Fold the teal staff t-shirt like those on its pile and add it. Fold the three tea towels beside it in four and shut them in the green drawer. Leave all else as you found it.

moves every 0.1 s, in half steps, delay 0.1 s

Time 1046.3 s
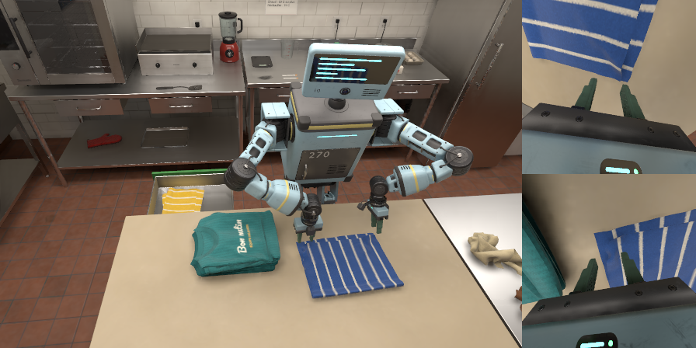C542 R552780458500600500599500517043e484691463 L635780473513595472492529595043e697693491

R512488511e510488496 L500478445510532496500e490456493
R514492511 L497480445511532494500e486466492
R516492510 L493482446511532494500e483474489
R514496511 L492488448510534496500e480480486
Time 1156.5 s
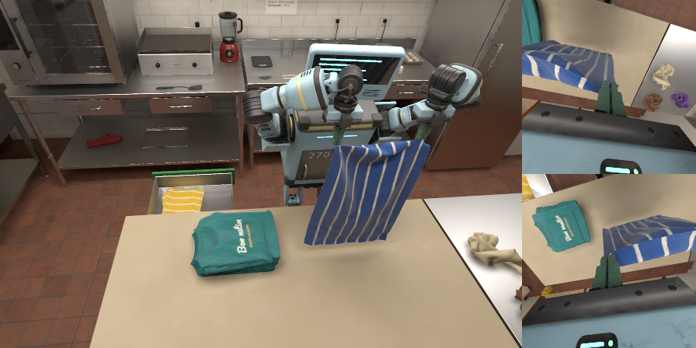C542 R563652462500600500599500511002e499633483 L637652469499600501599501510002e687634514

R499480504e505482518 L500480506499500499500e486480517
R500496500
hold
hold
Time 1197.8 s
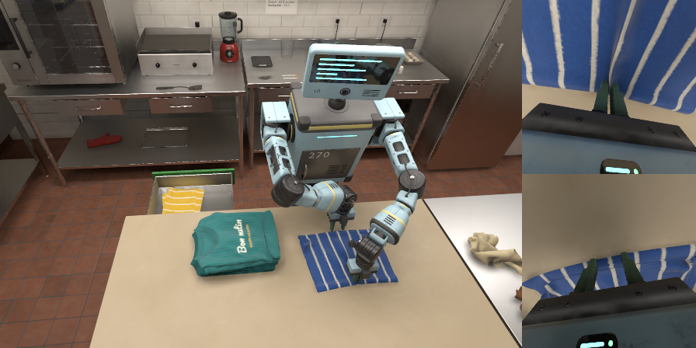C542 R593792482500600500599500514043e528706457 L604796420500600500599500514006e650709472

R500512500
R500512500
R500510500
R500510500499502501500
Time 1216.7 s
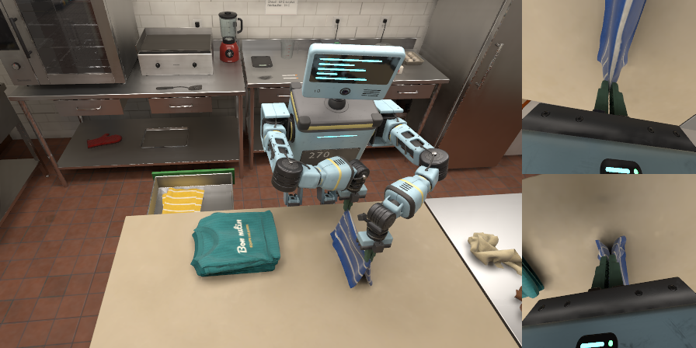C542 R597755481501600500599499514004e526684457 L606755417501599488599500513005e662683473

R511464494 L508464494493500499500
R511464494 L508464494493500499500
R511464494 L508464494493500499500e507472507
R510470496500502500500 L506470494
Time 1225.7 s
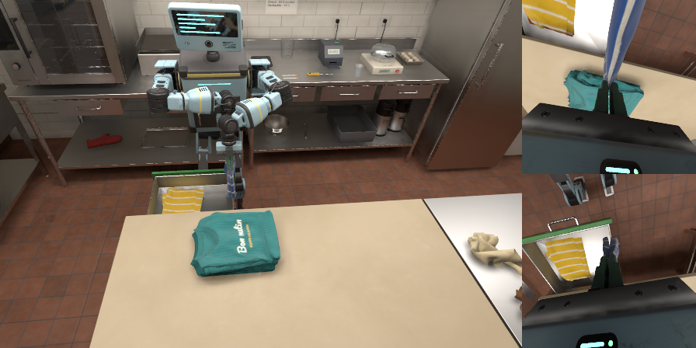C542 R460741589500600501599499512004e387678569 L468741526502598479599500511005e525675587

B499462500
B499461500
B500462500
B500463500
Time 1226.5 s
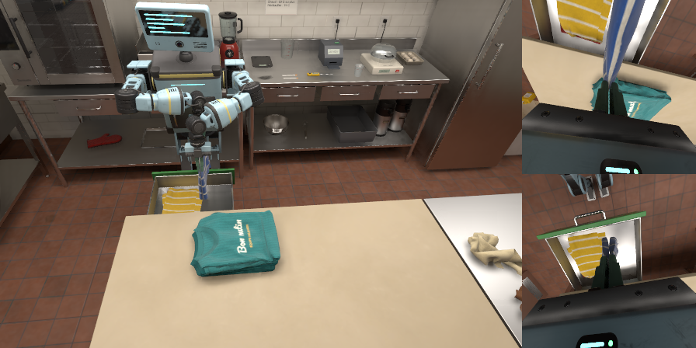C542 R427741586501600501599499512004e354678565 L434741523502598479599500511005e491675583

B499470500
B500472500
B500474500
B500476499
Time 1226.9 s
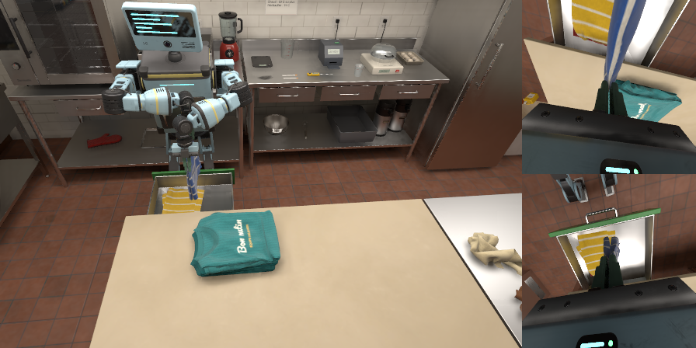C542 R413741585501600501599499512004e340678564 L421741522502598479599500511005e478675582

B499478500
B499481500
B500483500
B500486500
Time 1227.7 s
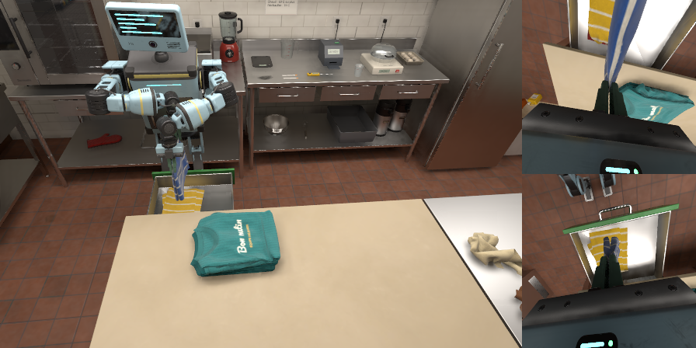C542 R398741583501600501599499512004e325678563 L406741520502598479599500511005e463675580

hold
hold
hold
hold
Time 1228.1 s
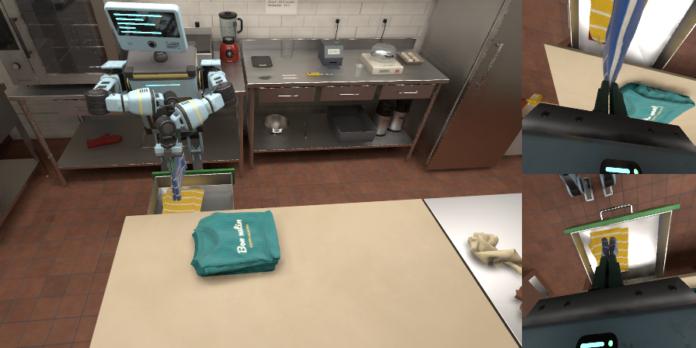C542 R398741583501600501599499512004e325678563 L405741520502598479599500511005e462675580

hold
hold
hold
hold
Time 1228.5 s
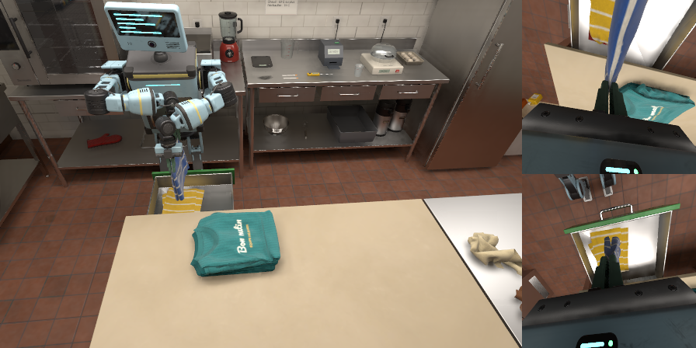C542 R398741583501600501599499512004e325678563 L405741520502598479599500511005e462675580

hold
hold
hold
hold
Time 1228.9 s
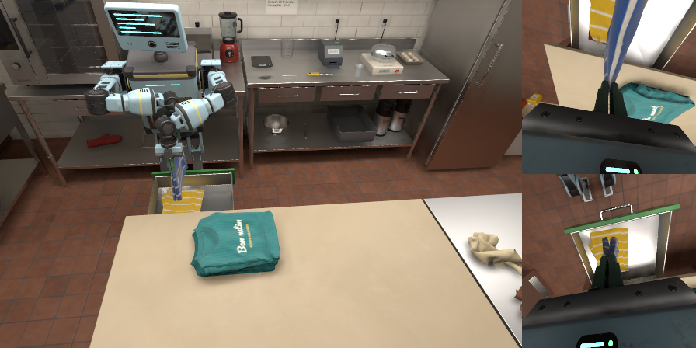C542 R398741583500600501599499512004e325678563 L405741520502598479599500511005e462675580

hold
hold
hold
hold
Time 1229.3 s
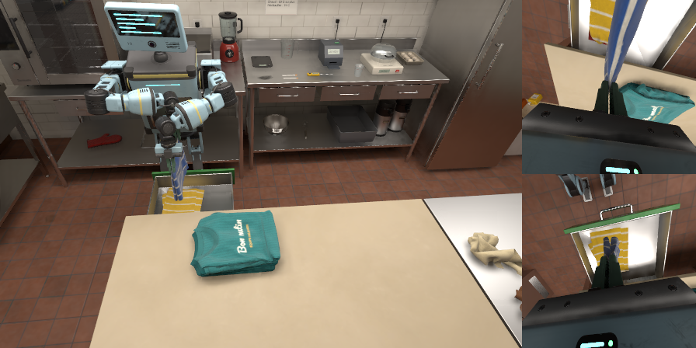C542 R398741583500600501599499512004e325678563 L405741520502598479599500511005e462675580

hold
hold
hold
hold
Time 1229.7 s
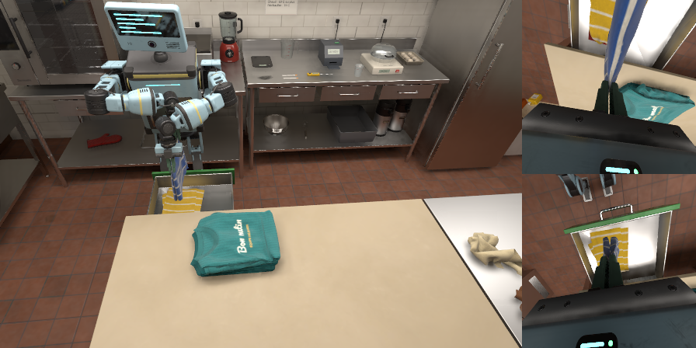C542 R398741583500600501599499512004e325678563 L405741520502598479599500511005e462675580

hold
R496504499 L494504497
R490510496 L489510497
R483516495 L482516496497500500500
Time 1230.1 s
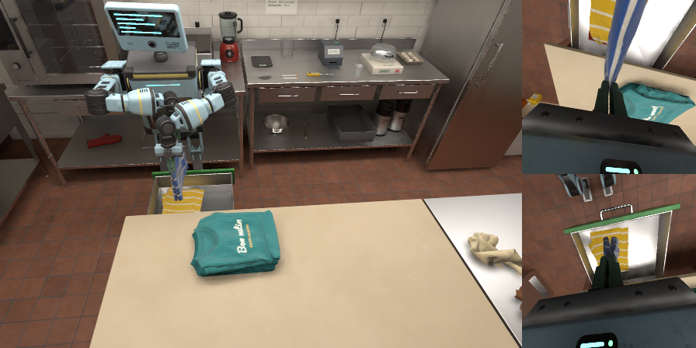C542 R397742583500600501599499512004e324678563 L405742520502598479599500511005e462675580

R479518493 L477520492496500499500
R476520494 L476522491
R477522492 L476520494497500500500
R479524493500502500500 L477522495496500502500
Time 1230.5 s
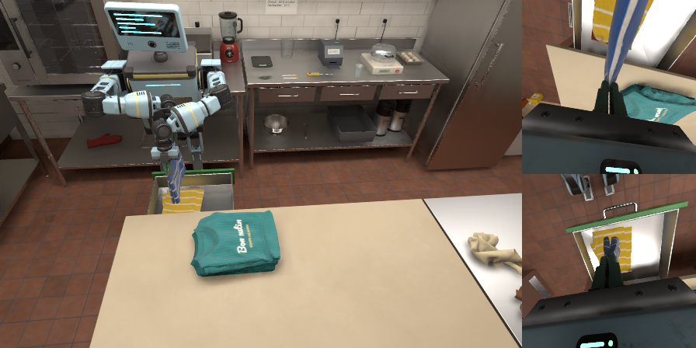C542 R393746582500600501599499512004e320681562 L400746518503597478599500511005e457678579

R480524495 L477524495
R480524495 L479524493496500499500
R479524493 L479524493496500499500
R479524493499500501500 L480524495497500500500
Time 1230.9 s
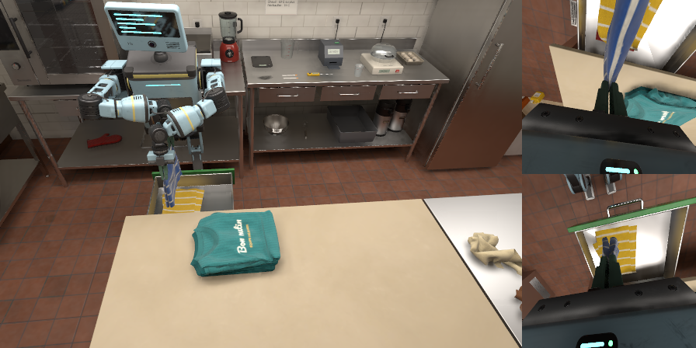C542 R388752580500600501599499511004e314684561 L395752517503597475599500511005e452682577

R480524495 L480524495497500500500
R482524496 L480524495496500499500
R482526496 L479526496496500499500
R482526496 L480528498497500500500
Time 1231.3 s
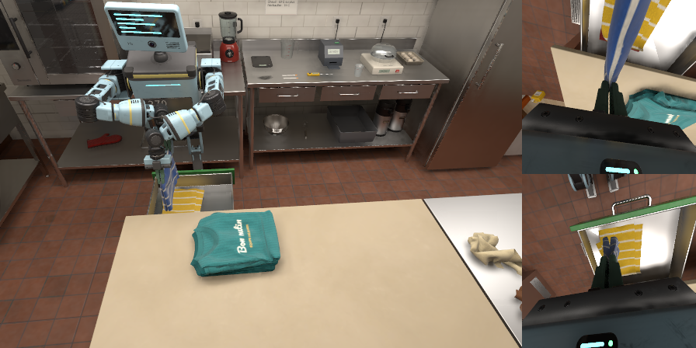C542 R384756580500600500599500511004e312686561 L391756516503596473599500511005e448684576

R482526496 L482528496496500502500
R483526498 L482526496494500500500
R483528498e486508500 L483526498
R483528498 L483526498497500500500
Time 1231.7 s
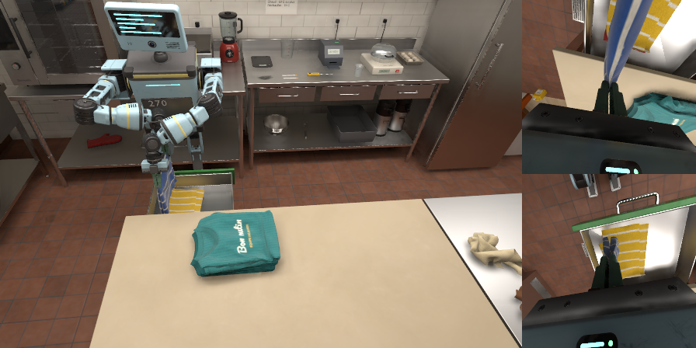C542 R380763579500600500599500511004e308690561 L386763515503595470599500511005e444688575

R483528498 L484528499496500499500
R484528499 L484530499496500499500
R484528499 L484528499496500502500
R487522499 L489522500
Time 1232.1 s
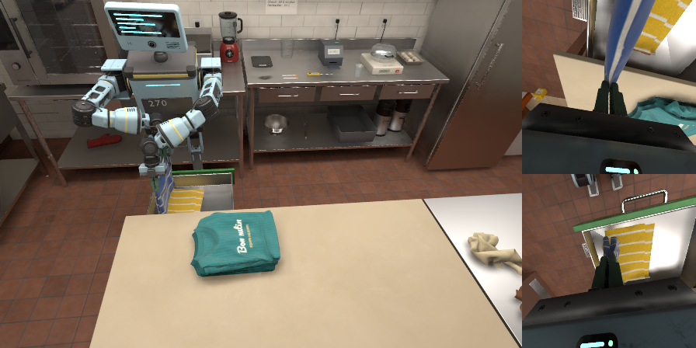C542 R376769579500600500599500511004e305693561 L383769515504594467599499511005e440692575

R492516500 L492516500497500500500
L496508499
hold
hold
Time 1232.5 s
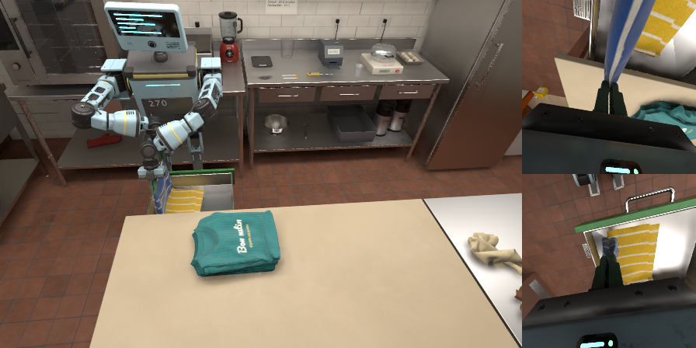C542 R374773578500600500599500511004e303695561 L381773515504594466599500511005e438694575

hold
hold
hold
hold
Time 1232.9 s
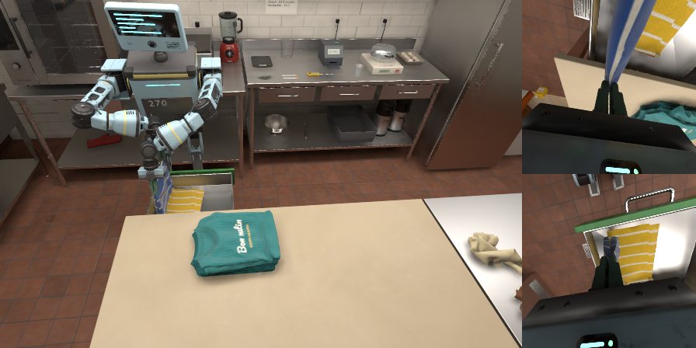C542 R374773578500600500599500511004e303695561 L381773515504594466599500511005e438694575

hold
hold
hold
hold
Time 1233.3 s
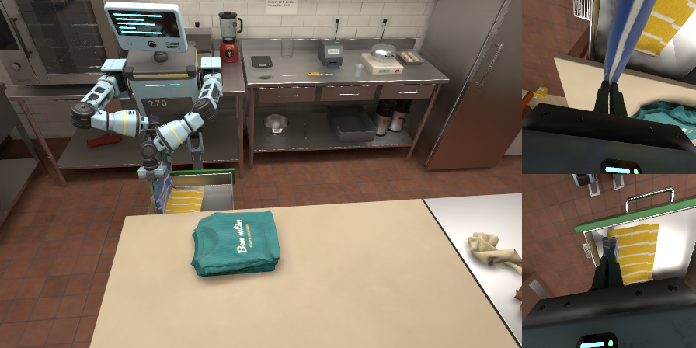C542 R374773578500600500599500511004e303695561 L381773515504594466599500511005e438694575

hold
hold
R509508503 L509506503
R517516505 L517516505
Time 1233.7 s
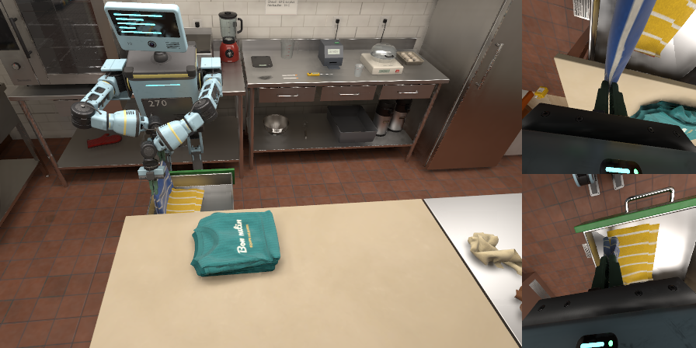C542 R374773578500600500599500511004e303695561 L381773515504594466599500511005e438694575

R527526506 L527526506
R533530506500500497500 L533530506501500499500
R537534508 L536534506
R537534508 L534534508
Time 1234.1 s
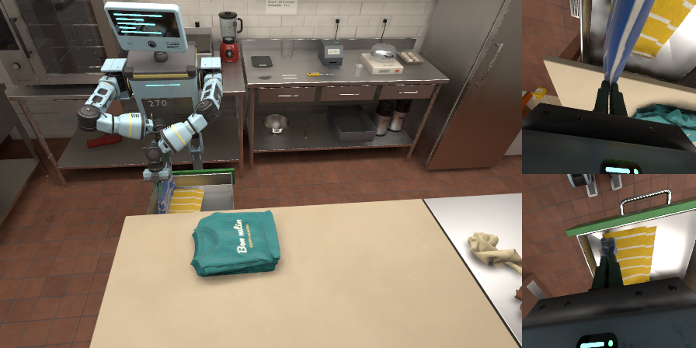C542 R379778580500600500599500511004e309699561 L386778516504594466599500511005e442696575

R537534508e544520503 L537534508
R536534506 L537534505
R536534506 L537536505
R536534506 L536536506
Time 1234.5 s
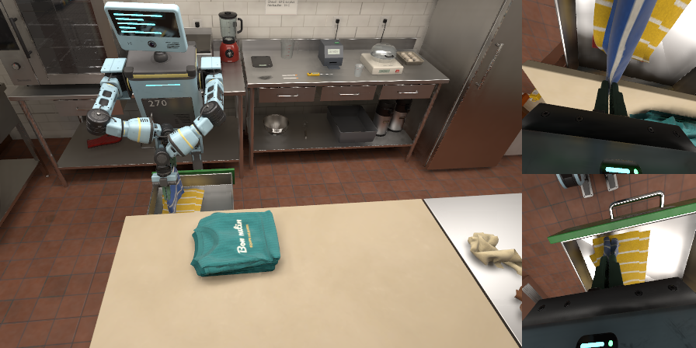C542 R387786581500600500599500511004e318704562 L394785518504594466599499511005e448699576

R537534505 L534534505
R537534505 L534534505
R536534506 L537536505
R536534506 L537536505
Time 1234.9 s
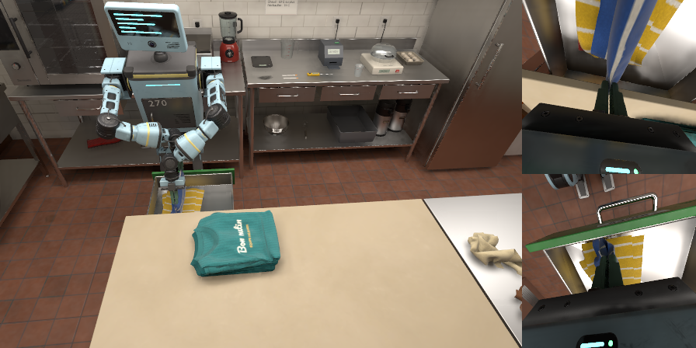C542 R396793582500600500599500511004e327711564 L402793519504594466599499511005e453703577

R537534505 L536536506
R536534506500500497500e536522515 L534534505
R536536506e533522515 L535536503501498499500
R535536503500500497500e530524518 L535536503500498497500e507512504
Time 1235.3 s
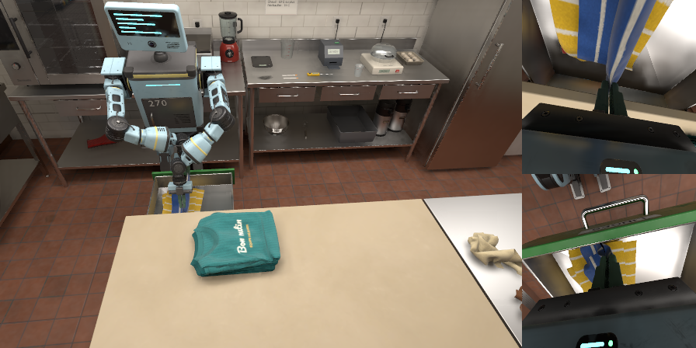C542 R403801583501600500599499511004e335716567 L410801520504594466599499511005e458707579

R535536503500500497500 L535536503
R537534505 L535534503500500497500
R536536506500500497500 L536538506
R535534503 L534536502500498497500
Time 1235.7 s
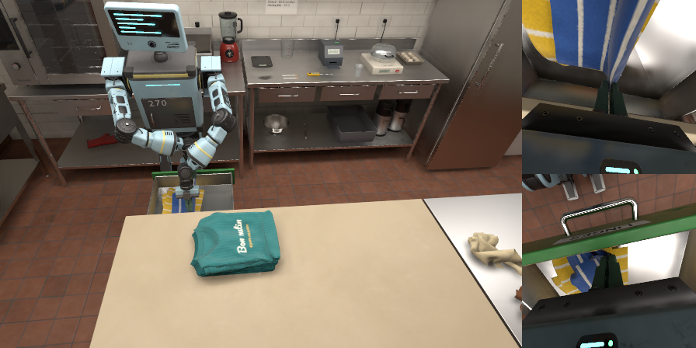C542 R411810584502600500599498511004e342722571 L418809521506594467599497511005e460710580

R535536503501500496500 L534536502
R534536505 L533536503500500497500e512528511
R526528502500500497500 L527530504e513530512
R520518502 L520522502e509524511
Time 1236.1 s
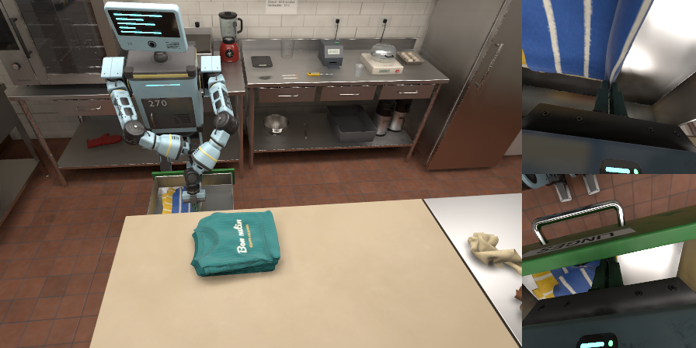C542 R419818585505600501599495511004e349729577 L426817522508594467599495512005e462716582

R510508501 Le503512506
hold
R499502501 L499502501
hold
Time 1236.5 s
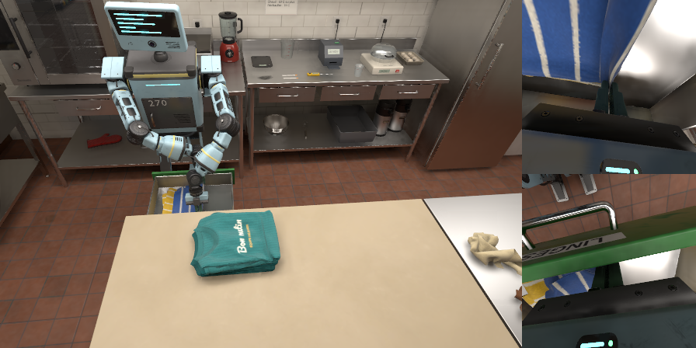C542 R422820585505600501599495511004e351730580 L428820522509594467599495512005e463719583

hold
R503504500499502499500 L504504498500498500500
R506510500 L508510497
R510510501500500497500e500520511 L507512498500498497500
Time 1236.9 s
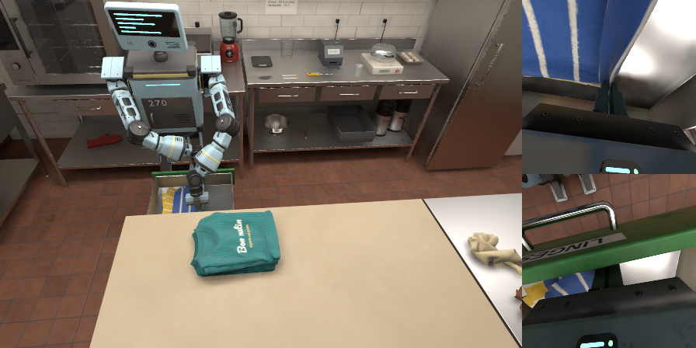C542 R422821585506600500599494510004e351730580 L429821522509594467599495513005e463719583

R510508501500500497510e496522510 L507508498498498496510
R506506500 L506504500500500497508
R504502498501500499507 L504502501501500499510
R506500500500500497500 L506500500
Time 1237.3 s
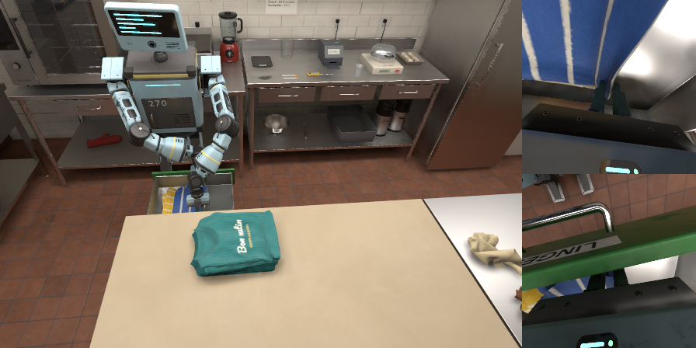C542 R424823585507600500599493510019e351734582 L430823522511594467599493513013e463721584

R504502501500500497507 L506502500500498497512
R506500503501500496500 L506500500500498494500
R507498501500500494507 L504498501500498494507
R506496500501500493500 L507496501500498494500
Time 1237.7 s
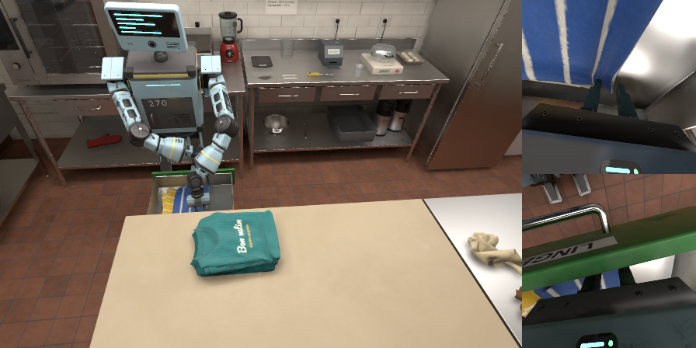C542 R425823585510599501599490510033e351734582 L432823522514593467598490514033e462721583

R506496500501500493500 L507496501501498493500
R506494500501500493500 L506494500501498493500
R504492501500500494500 L506492500501498496500
R503494500500500497500
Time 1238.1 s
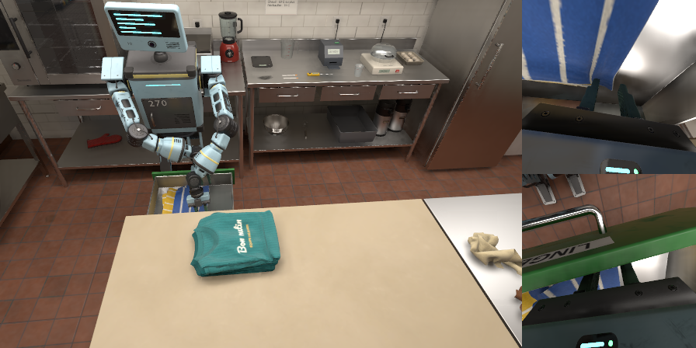C542 R426822585515599501598485510034e349734581 L433822522519593468598486516034e461720583

R503498500501500499503
R500500500
hold
hold
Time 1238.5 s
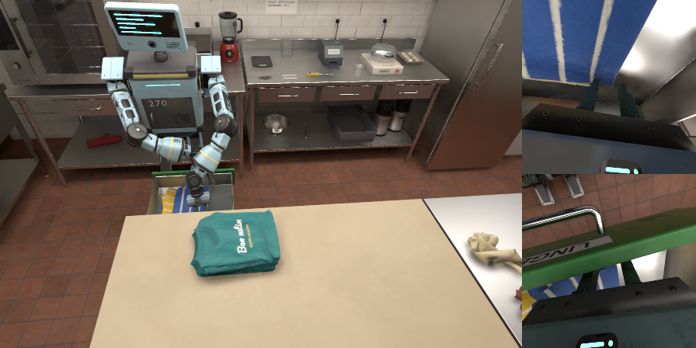C542 R426821585516599502598484510037e348734581 L433821522519593468598485516034e461719583

hold
R500486500499498501500 L497486500
R497468500 L497468500
R493450499500500503500 L496450502499502501500
R487440499500500503500e488464472 L494438506499502504500
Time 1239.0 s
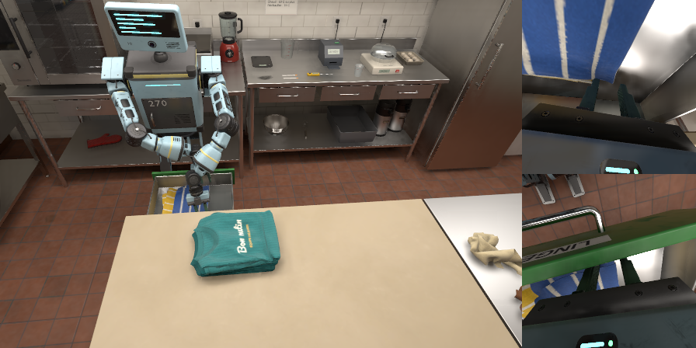C542 R426818585516599501598484511037e348733579 L433818522519593468598485516034e463717582

R486436498499500504500e488458472 L496432507500502506500
R482436496500500506500e487460476 L499434510503502506500
R476438494500500506500e482462475 L502436516503502506500
R472442492499500507500 L506436522504502507500
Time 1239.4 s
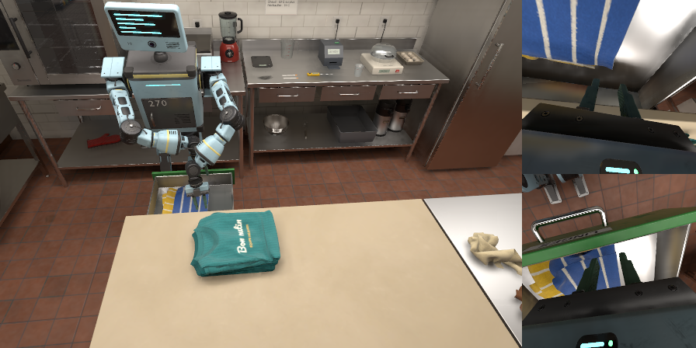C542 R423804585513599501599487511037e345724573 L432803523515594468598489514034e470706583

R466446492499500507500 L512440528504502507500
R464446491500500506500 L515440528504502507500
R462452488500500508500 L516442532506502506500
R460456487500500508500 L516444535506502506500
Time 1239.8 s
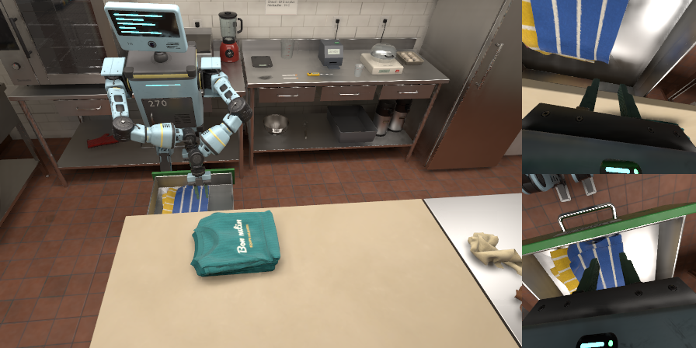C542 R415789583508600500599492511037e338715567 L435788530509595471599494512034e483695588

R460460487e470466482 L518446536507502504500
R459462485500500503500 L521446536509500503500
R460464484499500504500 L521446536509500503500
R460468484 L522450540509500503500
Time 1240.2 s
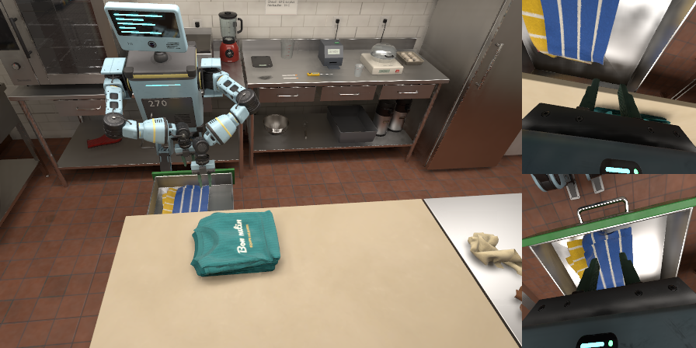C542 R406780580504600500599496511037e330708564 L439775538506597476599497511034e492687594

R459470483500500503500 L524452542509500503500e533466535
R457470481502500504500 L525452543509500503500
R457474481 L527454545509500503500
R458480480499500504500 L527460545509500503500
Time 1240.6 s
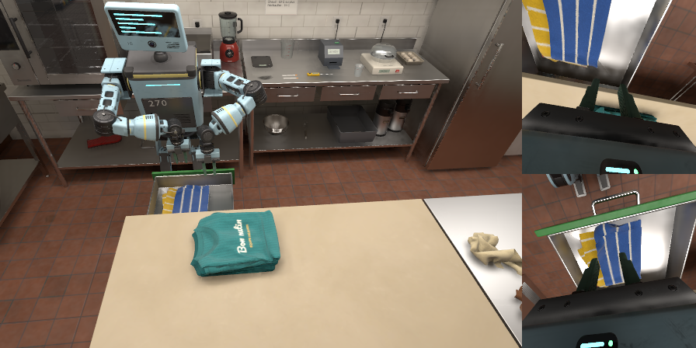C542 R398774577502600500599498511037e323704562 L444766546504598481599498511034e497682600

R466486484 L524468536506500503500
R476490488 L518478525504500501500
R487496493 L509490514
hold
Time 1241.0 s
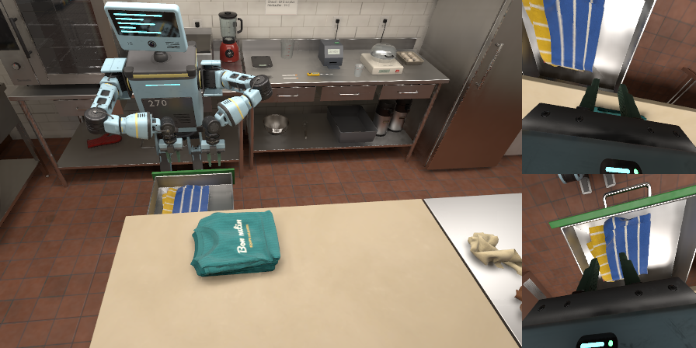C542 R390771573500600500599500511037e316702561 L449759554502599485599499511034e504679608

hold
hold
hold
R501516499501500501496
R501536496501500501491
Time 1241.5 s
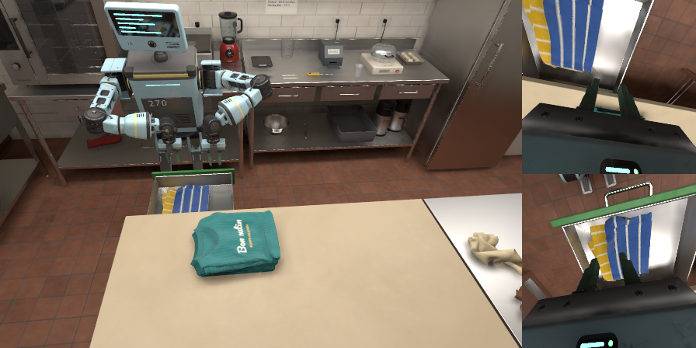C542 R390771573500600500599500511037e316702561 L449758555502599486599499511034e504679608

R503554494
R506568494500500500494e510532504
R504574493e513534507
R504574493499500499495e510540510
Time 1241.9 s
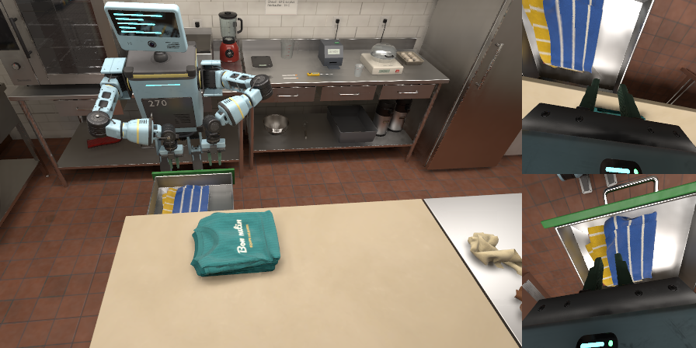C542 R390782572499600500599501511022e318708562 L449758555502599486599499511034e504679608

R504574493e512542511
R504578493500500500494e513544512
R505574491e514542514
R504570493e513538515
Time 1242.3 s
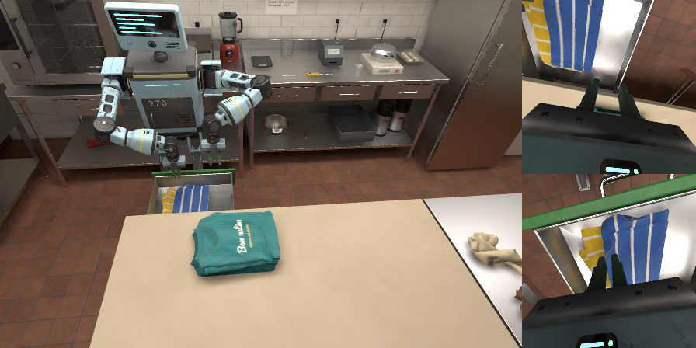C542 R391799570499600500599501511011e320717564 L449758555502599486599499511034e504679608

R504558496
R503540497
R501522499
R500506497500500500503
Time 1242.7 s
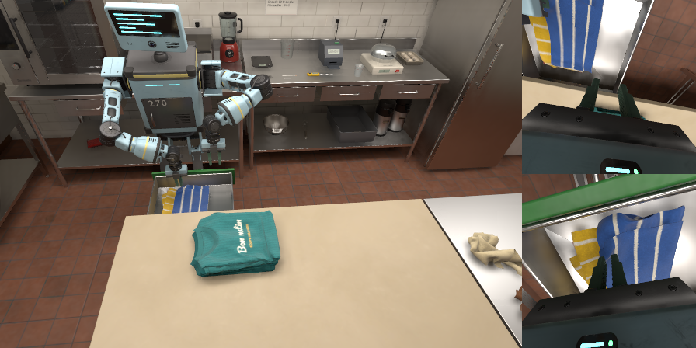C542 R392812569499600500599501511011e323724567 L449758555502599486599499511034e504679608

hold
R500498500500500500495
hold
hold
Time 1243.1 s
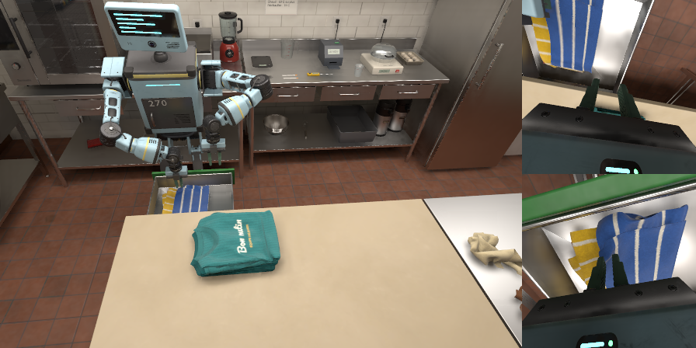C542 R392813569499600500599501511008e323725568 L449758555502599486599499511034e504679608

R500502500
R500504500
R500506503
R500510503
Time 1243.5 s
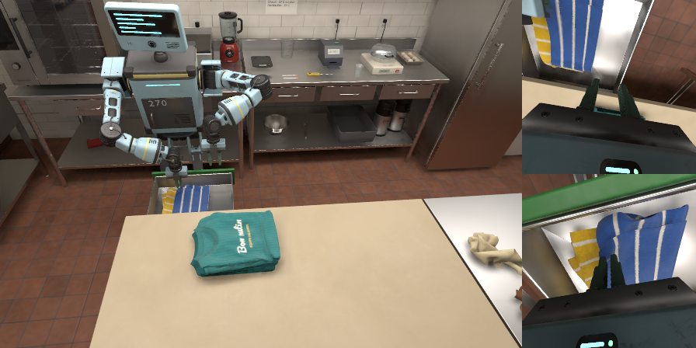C542 R392813569499600500599501511008e323725568 L449758555502599486599499511034e504679608

R500512503
R500510500
R500510500
R500512500
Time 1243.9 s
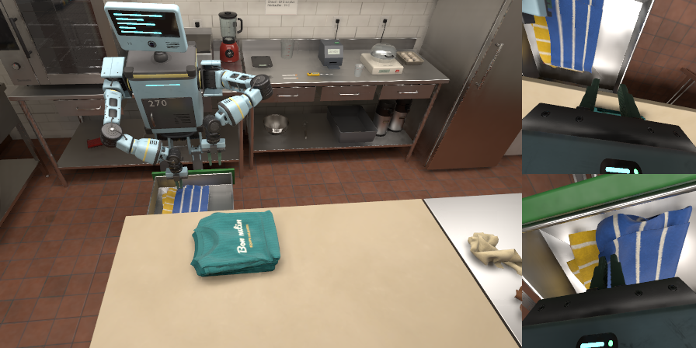C542 R392815569499600500599501511008e324726568 L449758555502599486599499511034e504679608

R500512503
R500510503
R501510501501500499500
R501510501
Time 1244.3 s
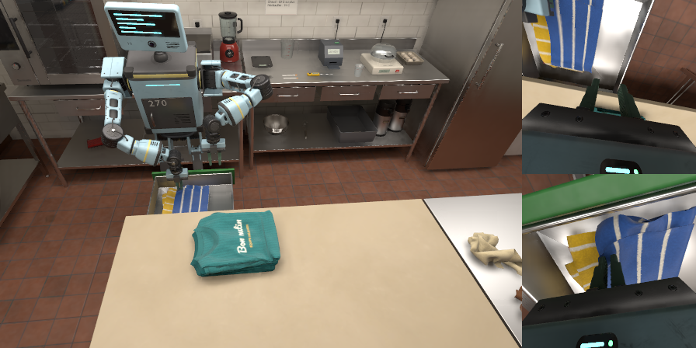C542 R392818570499600500599501511008e324728569 L449758555502599486599499511034e504679608

R499510501
R499510501
R501512501
R501512501
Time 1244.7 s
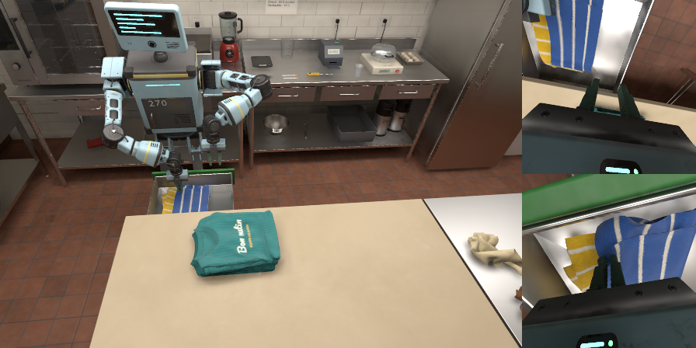C542 R391820570500600501599500511008e324729570 L449758555502599486599499511034e504679608

R501510501
R500510500
R499512501
R499512501
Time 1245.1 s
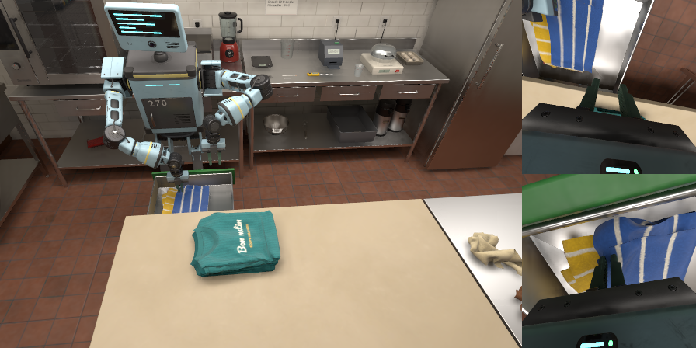C542 R392823570500600501599500511008e325731571 L449758555502599486599499511034e504679608

R501510501
R501510501
R499512501e504500501
R499512501
